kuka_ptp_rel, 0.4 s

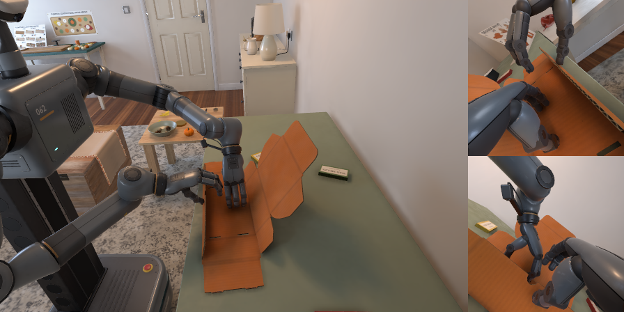R joints 11 45 -51 122 -30 -47 73, 532 -66 870, 56 16 -81, 78 21 58, 50, tips 16 12 124, 26 78 124, 6 78 125, -15 79 121. L joints 54 36 -58 87 82 -57 -32, 591 3 799, 1 1 -100, -16 99 0, 57, tips 16 -13 124, 27 -87 125, 6 -86 124, -17 -91 121. Torso joints 595. Base. Camera 674 -714 1406, -8 84 -53, 100 5 -6

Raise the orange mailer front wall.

R: PTP_REL {A1 15.71, A2 14.81, A3 6.03, A4 8.29, A5 54.53, A6 -13.22, A7 -21.74}
R: GRIP(49.8)
R: SET_thumb({thumb_x 1.2, thumb_y 2.7, thumb_z -0.2})
L: PTP_REL {A1 0.00, A2 0.05, A3 -0.04, A4 0.18, A5 -0.11, A6 0.02, A7 0.17}
L: GRIP(65.8)
L: SET_thumb({thumb_x -0.7, thumb_y 11.7, thumb_z 0.8})
L: SET_index({index_x 0.4, index_y -6.7, index_z 0.4})
L: SET_middle({middle_x 0.0, middle_y -2.5, middle_z 0.5})
